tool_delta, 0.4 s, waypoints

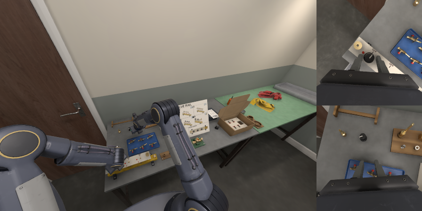R -175 705 546, -26 90 36, 82 1 57, 31. L -257 695 279, -29 93 22, 59 0 81, 42. Base. Head -20 39. Camera 798, 0 63 78, 100 0 0

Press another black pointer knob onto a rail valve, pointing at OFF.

R498502498 L501500498 B500500500 E500500
